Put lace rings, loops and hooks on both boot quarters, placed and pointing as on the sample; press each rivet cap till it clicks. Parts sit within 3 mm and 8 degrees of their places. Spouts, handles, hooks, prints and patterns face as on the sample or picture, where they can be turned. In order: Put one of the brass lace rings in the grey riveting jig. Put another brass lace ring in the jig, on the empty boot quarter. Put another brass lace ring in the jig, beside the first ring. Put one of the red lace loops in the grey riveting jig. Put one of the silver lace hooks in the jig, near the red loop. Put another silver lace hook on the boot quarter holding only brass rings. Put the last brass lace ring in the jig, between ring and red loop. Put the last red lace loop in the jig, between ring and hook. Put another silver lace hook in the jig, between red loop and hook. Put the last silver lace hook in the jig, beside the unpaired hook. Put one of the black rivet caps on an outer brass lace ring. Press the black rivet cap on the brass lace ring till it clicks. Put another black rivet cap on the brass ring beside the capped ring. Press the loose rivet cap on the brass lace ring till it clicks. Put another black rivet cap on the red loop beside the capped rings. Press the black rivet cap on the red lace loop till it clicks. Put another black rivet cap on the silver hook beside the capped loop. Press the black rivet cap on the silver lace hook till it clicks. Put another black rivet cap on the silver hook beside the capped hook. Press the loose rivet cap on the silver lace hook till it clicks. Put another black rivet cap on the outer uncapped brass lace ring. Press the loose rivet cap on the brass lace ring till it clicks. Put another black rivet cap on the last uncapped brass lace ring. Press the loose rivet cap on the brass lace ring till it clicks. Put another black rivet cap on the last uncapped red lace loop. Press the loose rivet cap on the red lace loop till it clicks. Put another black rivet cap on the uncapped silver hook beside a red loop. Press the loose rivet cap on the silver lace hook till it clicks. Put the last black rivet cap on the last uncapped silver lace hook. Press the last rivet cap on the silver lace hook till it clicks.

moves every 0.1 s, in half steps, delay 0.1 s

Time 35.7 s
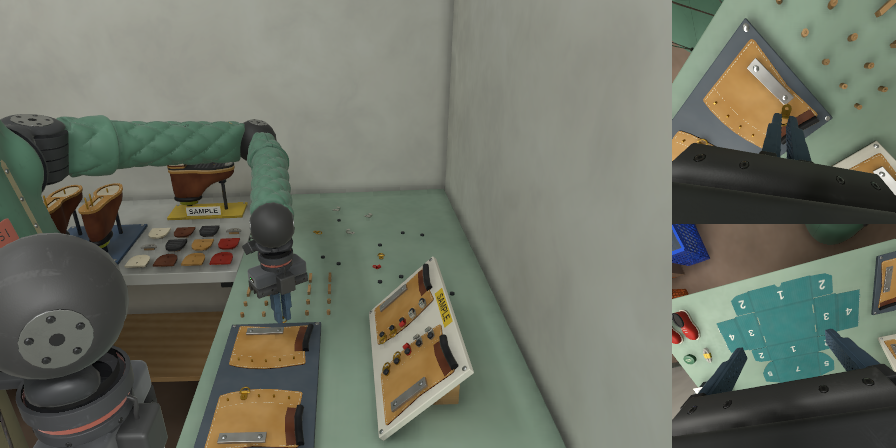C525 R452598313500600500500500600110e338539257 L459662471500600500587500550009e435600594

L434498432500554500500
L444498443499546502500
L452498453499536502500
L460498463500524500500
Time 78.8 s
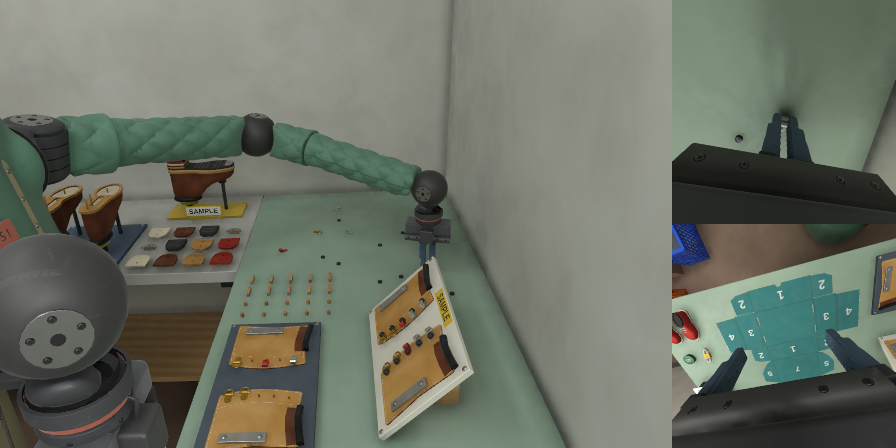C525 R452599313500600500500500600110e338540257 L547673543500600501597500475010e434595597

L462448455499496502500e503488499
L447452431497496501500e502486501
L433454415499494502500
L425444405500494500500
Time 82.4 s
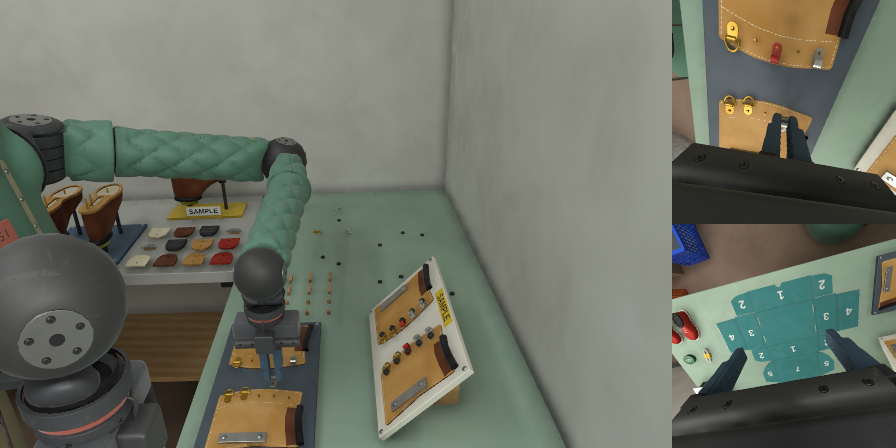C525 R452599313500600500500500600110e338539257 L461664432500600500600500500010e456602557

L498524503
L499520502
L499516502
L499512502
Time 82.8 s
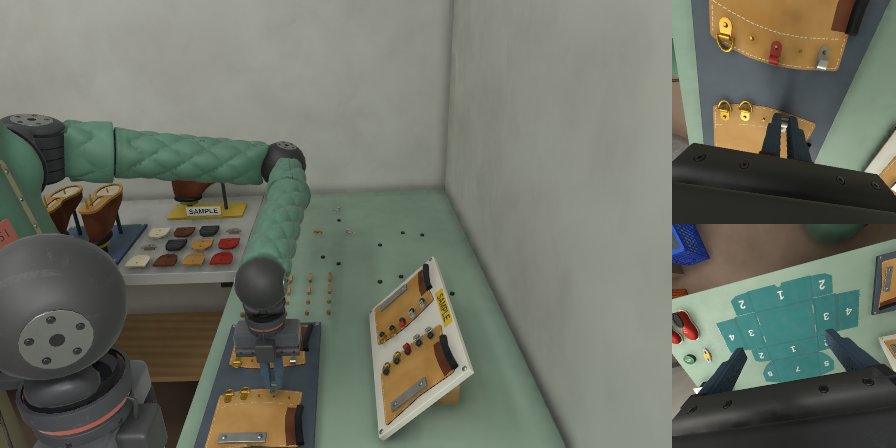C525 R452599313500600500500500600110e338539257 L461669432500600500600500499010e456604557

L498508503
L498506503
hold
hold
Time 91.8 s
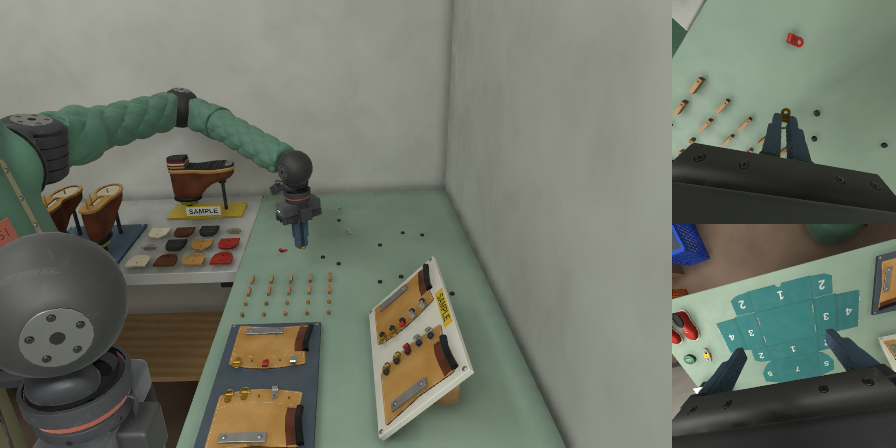C525 R452598313500600500500500600110e339539257 L465662552500600501585499553009e375585637

L476498366497522501500e597516459
L478498370499522502500e600520454
L477498367500522500500e605526446
L476498366500522500500e609528436
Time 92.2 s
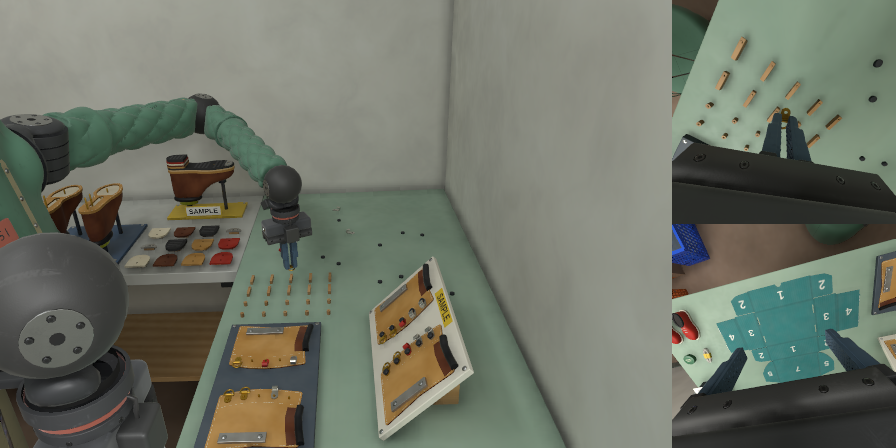C525 R452598313500600500500500600110e339539257 L460662524500600500592500539009e393588630

L475498371500522500500e608526431
L475498371498522499500e607526421
L476498369498522499500e609526410
L477496372499520502500e606522404
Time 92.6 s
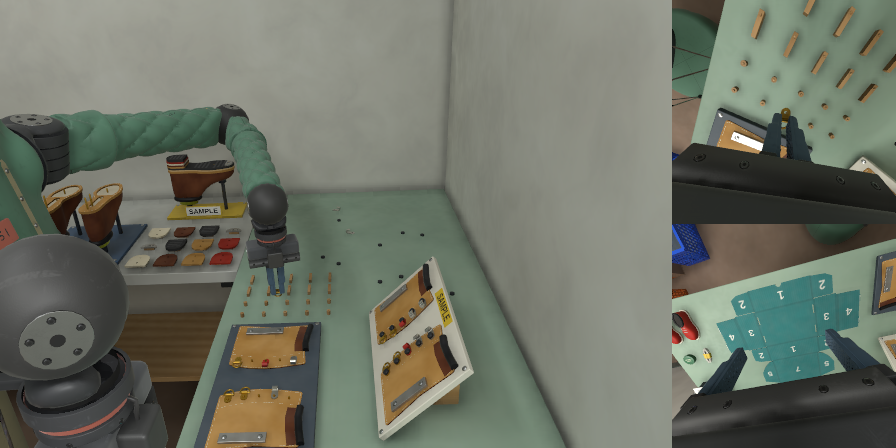C525 R452599313500600500500500600110e338539257 L455662496501600501597499524009e415594615

L478498375499520502500e601522396
L478498377498520499500e593522393
L480498390498520499500e579520401
L481496407500516500500
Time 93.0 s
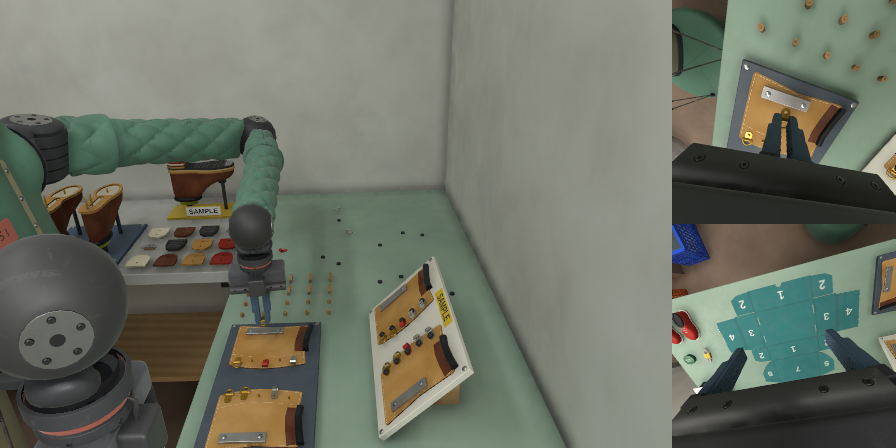C525 R452599313500600500500500600110e338539257 L450662469500600501600500509009e436598594

L484496424500512500500
L488498440
L493502462
L495508485
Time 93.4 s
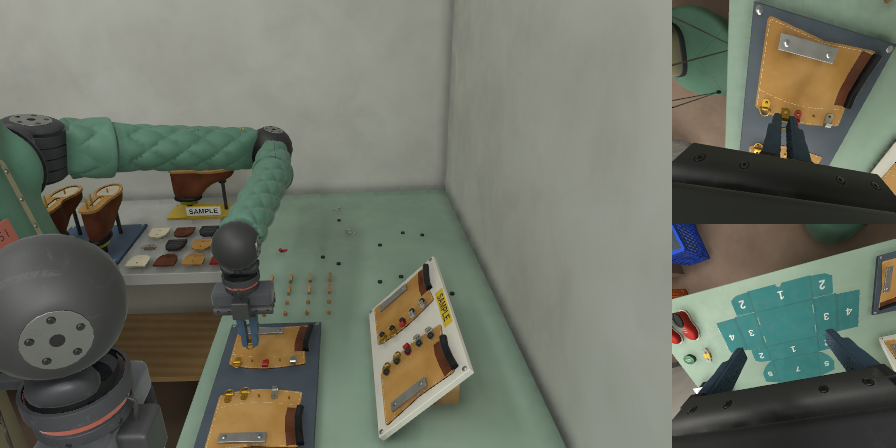C525 R452599313500600500500500600110e338539257 L447662452500600501600500500009e447601578

L497510498
L498506503
L498502503
L499500502
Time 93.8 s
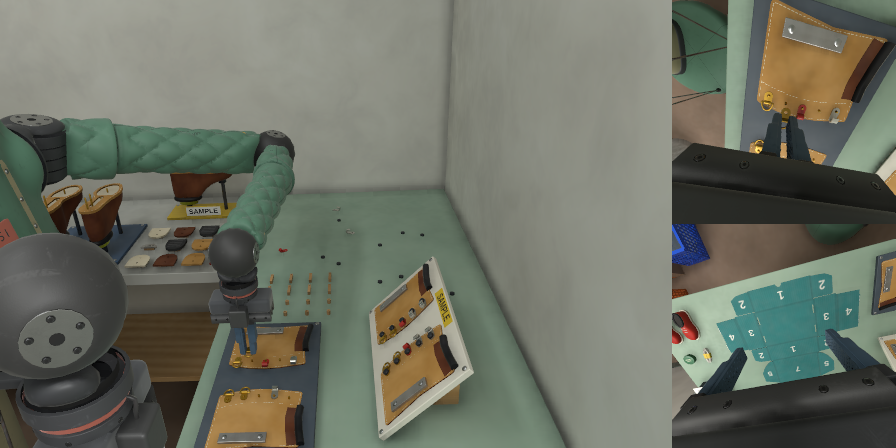C525 R452598313500600500500500600110e338539257 L447664450500600501600500500009e448602576

hold
hold
hold
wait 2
L497498505
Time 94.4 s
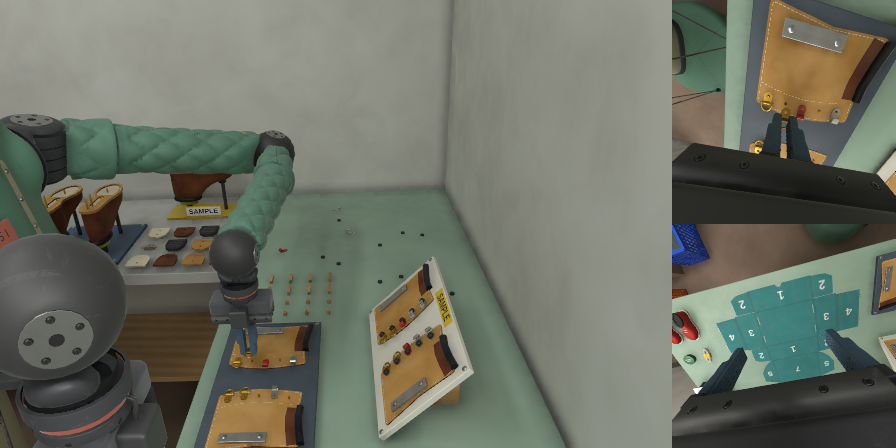C525 R452599313500600500500500600110e338539257 L447664450500600501600500500009e448602576

hold
L498498503
hold
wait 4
L499508502
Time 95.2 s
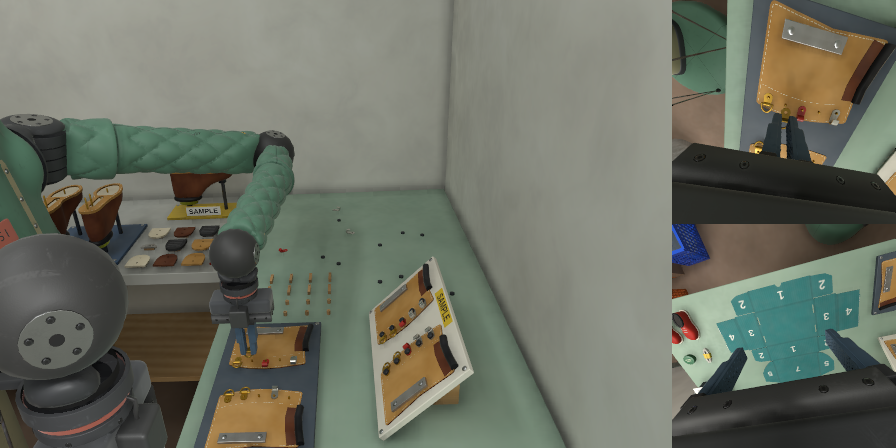C525 R452599313500600500500500600110e338539257 L447664451500600501600500500009e447602576

L499518502500502500500
L499524502
L499522502498502499500
L499518502
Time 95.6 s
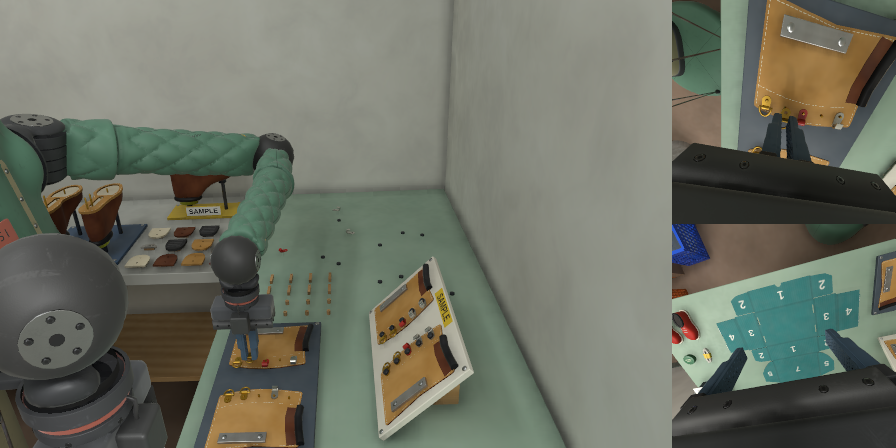C525 R452599313500600500500500600110e338539257 L447668451500600501600500499009e447604576

L498512503
L499506502
L499504502
L499502502
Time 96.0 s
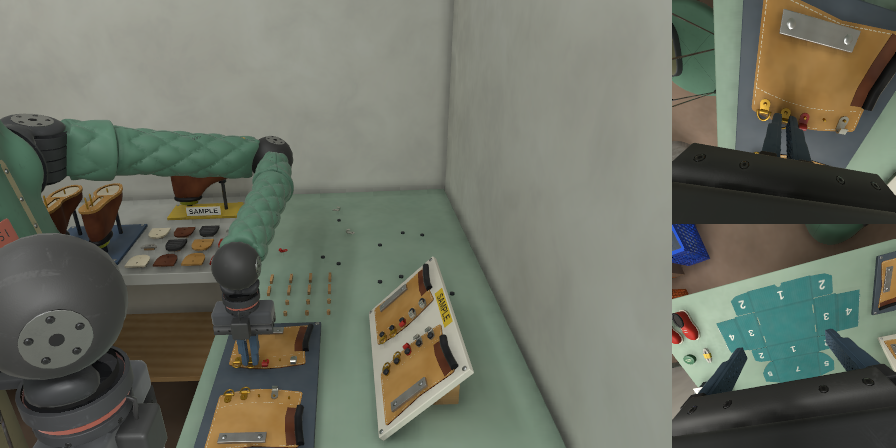C525 R452599313500600500500500600110e338539257 L447671451500600500600500499009e446606576

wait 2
L497498501500500500510
L497498501500500500504
L499496502
L499482502
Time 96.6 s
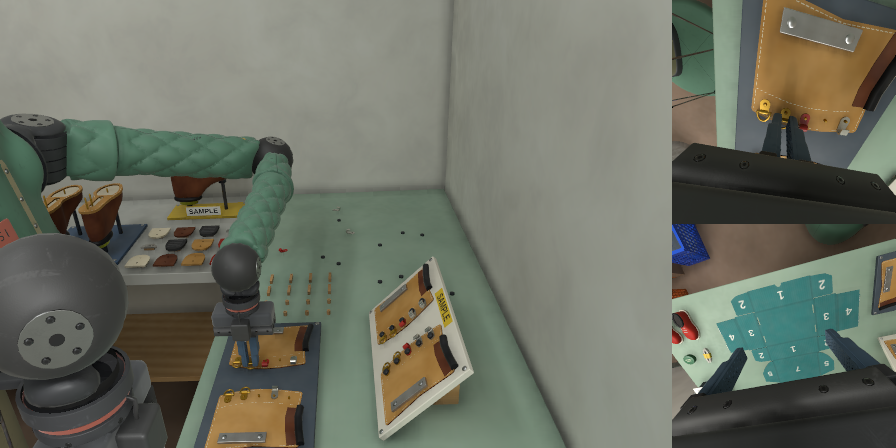C525 R452599313500600500500500600110e338539257 L447672451500600500600500499013e446607576

L498468506500498500500e506480499
L497460527500488500500
L498460551500476500500
L497468579500462500500
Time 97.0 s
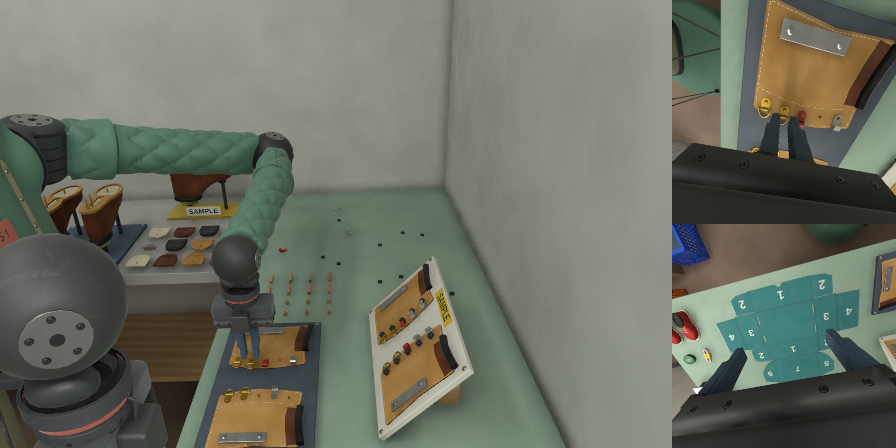C525 R452599313500600500500500600110e338539257 L447667453500600500600500502013e446603578

L498480600500452500500
L496490618500442500500
L497496624500438500500e410486602
L498498627500438500500e401482601
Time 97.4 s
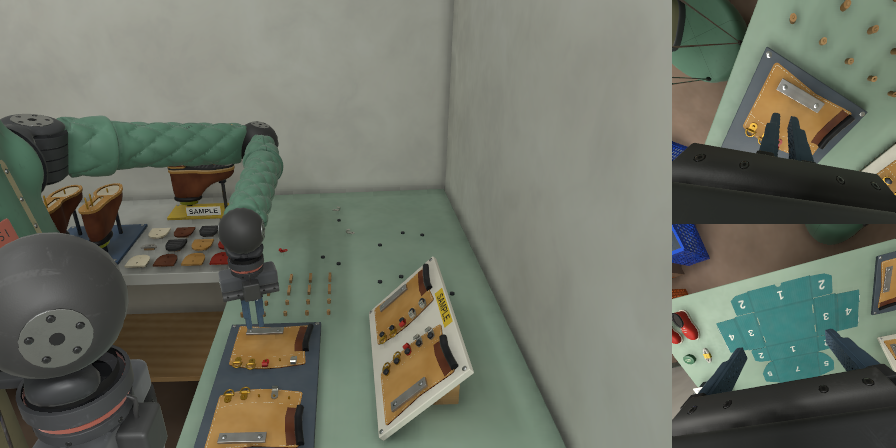C525 R452598313500600500500500600110e338539257 L447662472500600500594500535013e432601597

L500496628500436500500e394480596
L498496631500436500500e387482589
L499494629500436500500e387474582
L500484628500438500500
